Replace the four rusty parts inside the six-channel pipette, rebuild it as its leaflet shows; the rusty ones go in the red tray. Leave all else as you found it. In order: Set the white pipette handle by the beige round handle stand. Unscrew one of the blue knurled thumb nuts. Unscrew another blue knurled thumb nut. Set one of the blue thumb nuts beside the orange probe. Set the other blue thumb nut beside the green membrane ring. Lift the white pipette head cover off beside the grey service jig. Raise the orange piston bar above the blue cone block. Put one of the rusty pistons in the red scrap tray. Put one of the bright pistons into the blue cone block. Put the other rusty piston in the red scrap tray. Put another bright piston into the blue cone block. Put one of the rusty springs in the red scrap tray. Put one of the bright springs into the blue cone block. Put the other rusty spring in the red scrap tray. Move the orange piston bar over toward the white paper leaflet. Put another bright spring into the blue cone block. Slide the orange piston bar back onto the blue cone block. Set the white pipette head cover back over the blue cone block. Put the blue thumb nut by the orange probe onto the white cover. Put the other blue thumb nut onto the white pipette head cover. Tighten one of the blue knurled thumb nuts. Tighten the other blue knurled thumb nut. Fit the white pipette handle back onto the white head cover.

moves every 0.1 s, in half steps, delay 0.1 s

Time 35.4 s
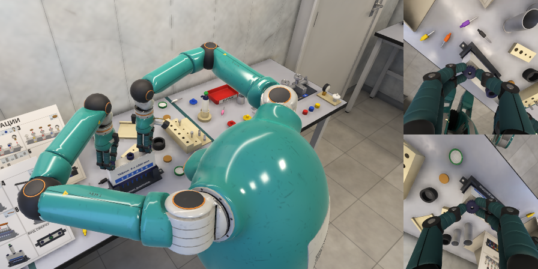C543 R461690440500600500515500401014t500485645i512516646m488515647e514628494 L434690420500600500485500599014t500516645i512485647m488486646e421639347

R500498500500384500500e500502500 L497498499501386502500
R500498500500384500500 L496498497501386502500
R500498500500386500500 L498500496500384500500
R499500498502386499500 L498500496500384500500
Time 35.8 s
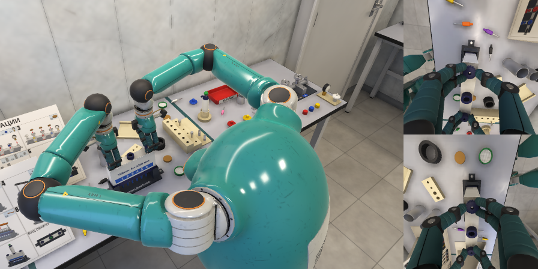C543 R461690440500600500579500439014t500484645i512516646m488515647e514629494 L434690420500600500421500561014t500516645i512485647m488485646e421639346

R500500500502384499500e497498499 L496498497501384502500
R502498499500384500500 L498498496501384502500e499496498
R502498499500384500500 L499500498500384500500
R502498499500394500500 L499500498500394500500
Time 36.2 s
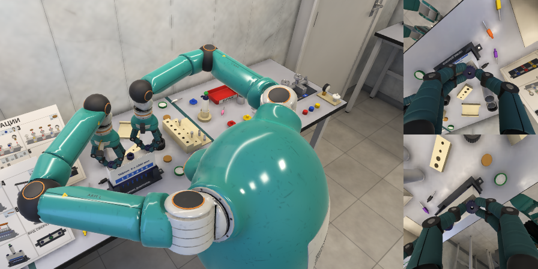C543 R461690439500600500598500521014t500484645i512515646m488515646e513630493 L433690420500600500402500479014t500516645i512485647m488485646e421639346

R502500499500434500500 L499500498500434500500
R500500500500476500500 L499498498498476501500
hold
hold
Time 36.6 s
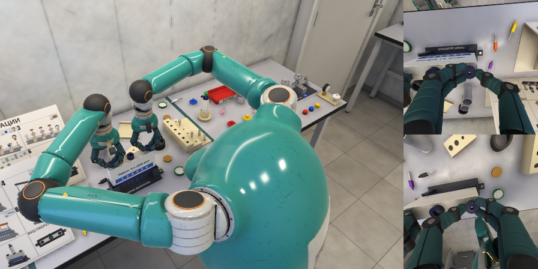C543 R461690439500600500587500549014t500484645i512515646m488515646e513631493 L434690420500600500413500451014t500516645i512484647m488485646e421640346

Rt500511496i500490497m500491497 Lt500488495i500510496m500510496
R500498500501504502500t500504499i500497499m500497499 L499500498500506500500t500496499i500503499m500503499
R501498502501518502500t500499500i500501500m500501500 L499500498500518500500t500501500i500499500m500499500
R501500502500536500500t500498500i500502500m500502500 L500500500500536500500t500502500i500498500m500498500
R499500503500568500500t500497500i500504500m500503500 L500500500500568500500t500503500i500498500m500497500
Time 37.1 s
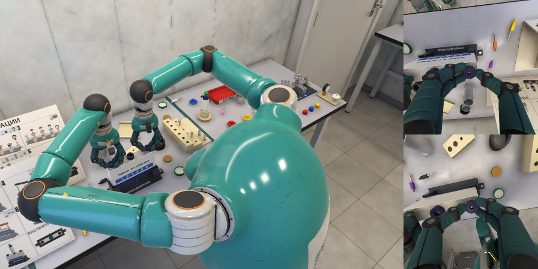C543 R461690439500600500591500540017t500482646i512516647m488516647e513630493 L433690419500600500409500459017t500517646i512482647m488484647e421639346

R499500503500596500500i500504500m500503500e500492500 L499500503500596500500t500504500i500497500m500496500
R500500500500608500500 L499500503500610500500
R500498500500612500500m500502500 L501500502499614498500m500497500
R501500502498614501500t500499500 L501498502499614498500m500499500
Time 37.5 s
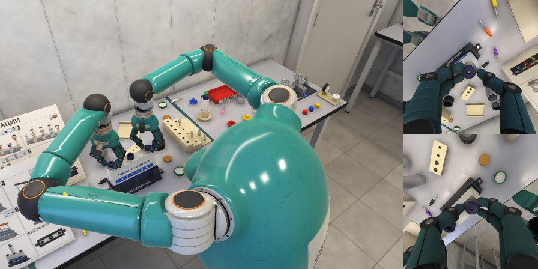C543 R461690439500600500592500460023t500480646i512520647m488520647e513629493 L433690420500600500408500540025t500521646i512479647m488479647e421639346

R501500502498614501500e503492501 L501498502500612500500t500501500
R503500501500614500500t500499500 L503500501500612500500
R503498501500612500500t500499500 L503500501499612498500
R503500501500612500500i500501500 L503500501499612498500
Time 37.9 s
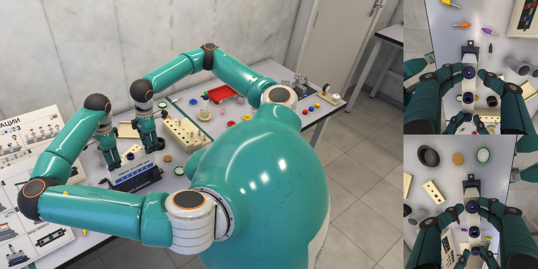C543 R462690440500600500530500405025t500479646i512520647m488521647e514628494 L434690420500600500469500595026t500522646i512479647m488479647e421639347

R500500500500612500500e502492499 L503500501500614500500
R502500499500612500500 L502500499500614500500
R502500499498612501500 L502500499499612498500
R502502499498612501500 L502502499499612498500
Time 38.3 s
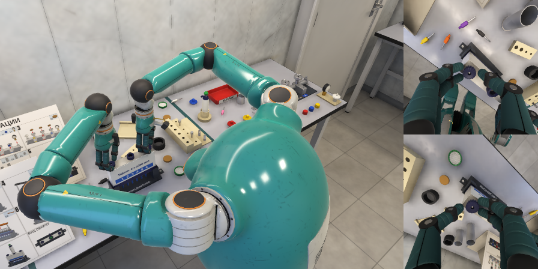C543 R462690440500600500458500409025t500478646i512521647m488521647e514627494 L434690420500600500543500590026t500522646i512479647m488479647e421638347

R500498500500614500500e499490498 L502500499500612500500
R501498497500614500500 L501498497500612500500
R501500497500612500500 L501498497499614498500
R501502497500612500500e497492499 L499500498499614498500
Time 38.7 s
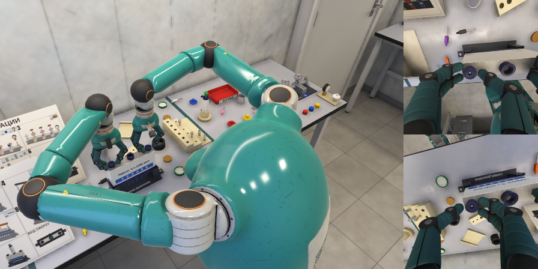C543 R462690439500600500404500473025t500478646i512521647m488521647e514626493 L434690420500600500596500528026t500522646i512479647m488479647e421638346

R499500498500606500500 L499500498500604500500
R499498498500566500500 L499500498500566500500
R500498500
R500500500500504500500 L500500500
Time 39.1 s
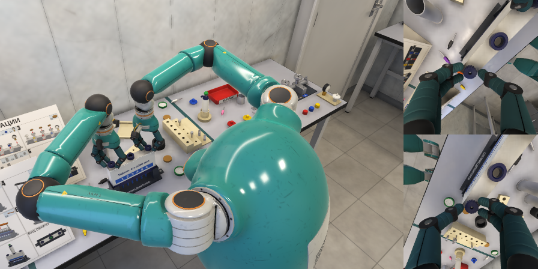C543 R462690439500600500405500533025t500478646i512521647m488521647e514625493 L434690419500600500594500467026t500522646i512479647m488479647e421638346

hold
hold
Rt500505500i500496500m500495500 Lt500495500i500506500m500505500
Rt500506500i500495500m500494500
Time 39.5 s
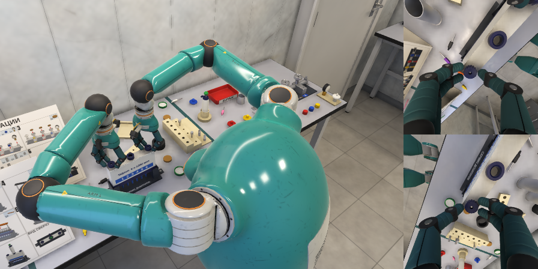C543 R462690439500600500406500533024t500479646i512521647m488520647e514625493 L434690419500600500595500467024t500521646i512480647m488480647e421638346

R500500500500498500500t500506500i500495500m500494500 Lt500494500i500507500m500505500
R500500500500496500500t500501500i500495500m500494500 L500500500500498500500t500499500m500506500
R500500500500488500500i500495500m500499499 L500500500500488500500i500502499m500505500
R500502500500474500500t500506498i500497499m500496498 L500500500500474500500t500497499i500504498m500501499
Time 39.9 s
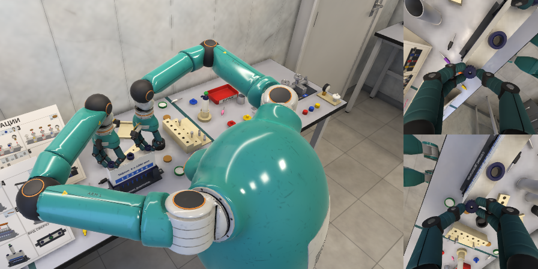C543 R462690439500600500404500529017t500481646i512516647m488516648e514625493 L434690419500600500596500471017t500519646i512484648m488485647e421638346

R501502502500440500500t500513495i500494497m500492497 L501500502500440500500t500490497i500507497m500504498
R501500502500406500500t500518492i500490495m500488495 L501500502500406500500t500484494i500512496m500508496
R501500502500390500500t500518492i500488495m500487495e503502501 L499500503501390502500t500482492i500515495m500512495
R499500503500386500500t500512495i500492497m500490496 L499500503501386502500m500512495
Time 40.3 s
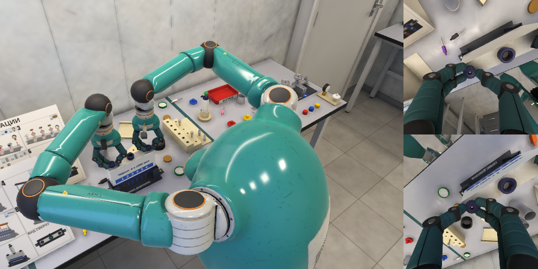C543 R462690440500600500409500458014t500485645i512515646m488515647e514626494 L434690420500600500591500542014t500516645i512485647m488486646e421638346

R499498503500386500500t500511496m500490497 L499500503501384502500
R498500501500386500500 L498500501501386502500
R498500501502386499500e497500499 L498498501501386502500
R498500501502384499500 L498498501500386500500
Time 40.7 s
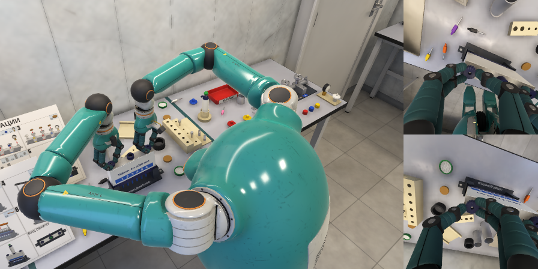C543 R462690440500600500463500407014t500484645i512516646m488516647e514627494 L434690420500600500537500593014t500516645i512485647m488486646e421638347

R498500501500384500500 L496498500500386500500
R498500501500386500500 L496500500501386502500
R500500500502386499500e499500498 L497500499501386502500
R500500500502386499500t500513495i500490497m500489496 L499498498501386502500
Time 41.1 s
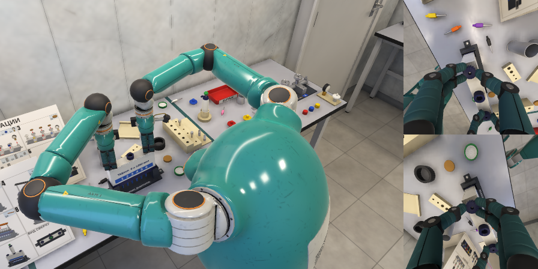C543 R461690440500600500547500412014t500484645i512516646m488516647e514629494 L434690420500600500453500588014t500516645i512485647m488486646e421639347

R500500500502386499500t500515494i500489496m500487495 L497498499501384502500t500486494i500513495m500510496
R500500500500386500500t500516493i500488496m500486495 L497500499501384502500t500485494i500514495m500511496
R500500500500386500500e500500500 L498500496501386502500t500484493i500515494m500512495
R502500499502386499500 L498498496500386500500
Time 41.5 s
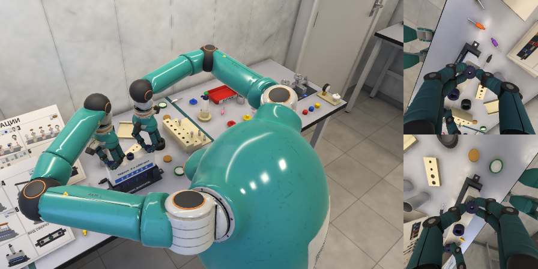C543 R461690439500600500598500478013t500484645i512515646m488515647e513629493 L433690420500600500402500521014t500516645i512485647m488486646e421640346

R502500499502386499500 L499500498500386500500
R502500499500392500500 L499500498501394502500
R500500500500434500500 L499498498501434502500
R501500502500478500500 L499500498500476500500
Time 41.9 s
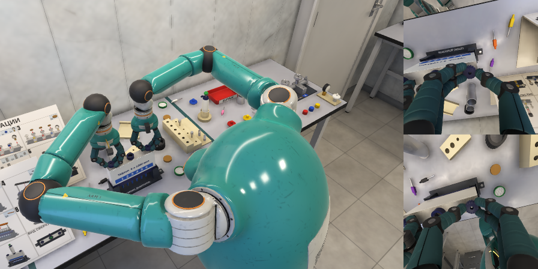C543 R461690439500600500588500547013t500484645i512515646m488515647e513631493 L433690420500600500412500453014t500516645i512485647m488486646e421640346

R501500502500496500500
hold
Rt500512495i500492497m500490497 Lt500488495i500511496m500509497
Rt500504499i500497499m500497499 Lt500496499i500504499m500503499
R501500502500504500500t500499500i500501500m500501500 L500498500500504500500t500501500i500499500m500499500
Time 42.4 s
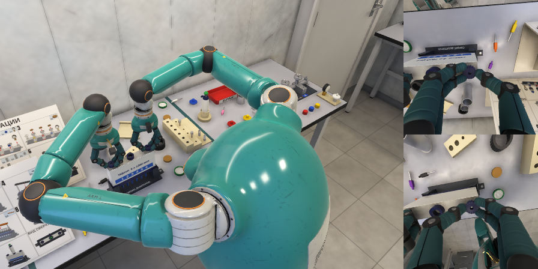C543 R461690439500600500587500549014t500483646i512515646m488515647e513631493 L433690419500600500413500451014t500516646i512484647m488485646e421640346

R500500500500518500500t500498500i500502500m500502500 L500500500500518500500t500502500i500498500m500498500
R498500501500536500500t500498500i500504500m500503500 L500500500500536500500t500503500i500497500m500497500e499490498
R499500503500568500500t500497500i500505500m500504500e500490500 L498500501500568500500t500504500i500497500m500496500
R501500502500596500500m500504500 L499500503500598500500i500496499m500495500
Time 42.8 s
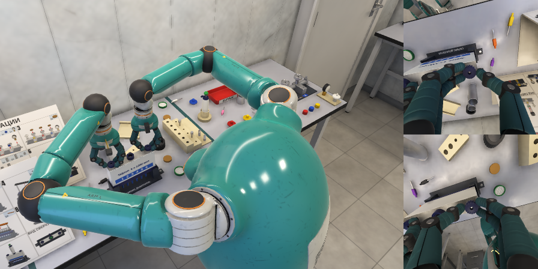C543 R461690439500600500598500521021t500480646i512518646m488518647e513630493 L433690420500600500402500478021t500520646i512481648m488482646e421639346

R500500500500610500500i500502500 L501500502500610500500i500498499m500495500
R500498500500612500500 L501500502500612500500m500497500
R501498502500612500500 L501500502499612498500m500499500
R501500502500614500500e503490501 L503500501497612499500m500501500
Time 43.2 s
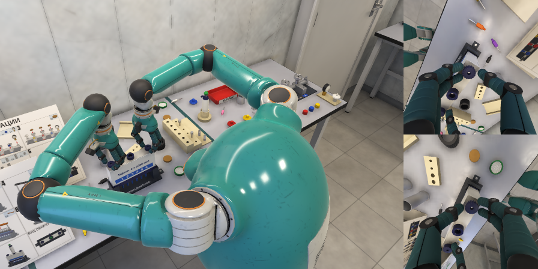C543 R461690440500600500581500442025t500479646i512520646m488521647e513629493 L433690420500600500418500558026t500522646i512479647m488478647e421639346

R501500502500614500500 L503500501500614500500
R503500501500612500500 L503500501500614500500
R503502501500612500500 L503500501499612498500
R503500501500614500500 L503498501499614498500
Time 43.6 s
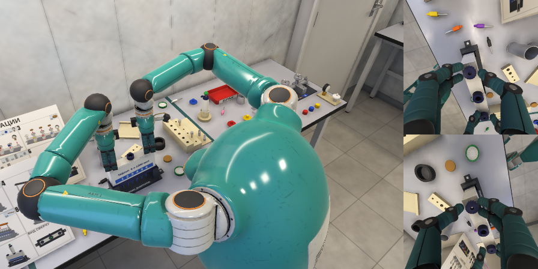C543 R462690440500600500499500400025t500479646i512520646m488521647e514628494 L434690420500600500501500600026t500522646i512479647m488479646e421638347

R502500499500614500500t500499499e501490502 L500500500500614500500
R502500499500612500500 L502500499500612500500
R501498497501612502500i500501500 L502500499499612498500
R501498497501612502500 L502498499499612498500
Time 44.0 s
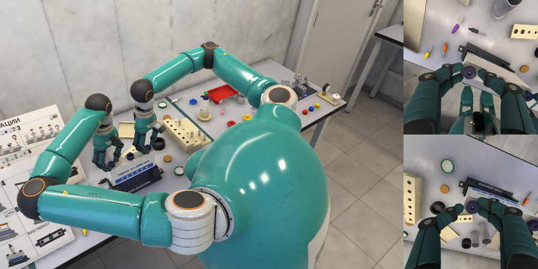C543 R462690440500600500431500428026t500478645i512521646m488521647e514627494 L434689420500600500569500572026t500522646i512479647m488479646e421638347

R500500500498612501500e502492499 L501500497500612500500
R500502500498612501500 L501502497500612500500
R499500498500614500500 L499500498499614498500
R501500497500606500500 L499502498499606498500
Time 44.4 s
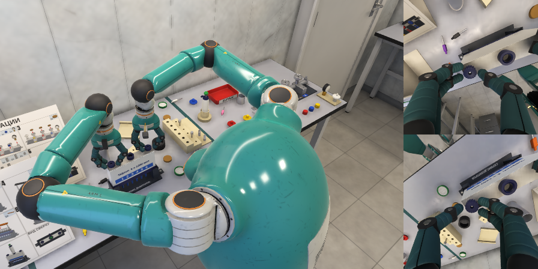C543 R462690439500600500400500504026t500478645i512521646m488521647e514626493 L434690420500600500600500495026t500522646i512479647m488479646e421638346

R499498498500566500500 L499500498500564500500
L500500500500522500500
hold
hold
